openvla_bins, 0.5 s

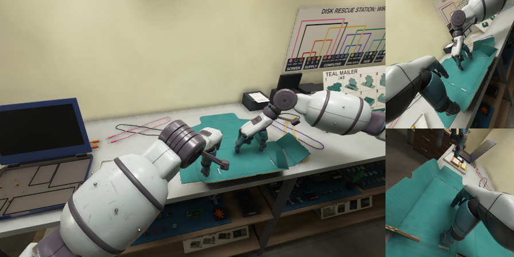R 249 91 827, 4 81 59, -99 9 -6, 58, tips 21 4 153, 21 110 154, 9 55 93. L 65 102 640, 11 66 74, -39 71 -58, 59, tips 21 -4 153, 21 -112 155, 8 -54 93. Base. Camera 586, -2 -81 -58

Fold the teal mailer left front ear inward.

128 133 131 128 128 128 125 128 128 128 128 129 128 128 128 128 125 131 119 131 119 117 126 128 128 128 128 128 128 128 128 128 128 128 128
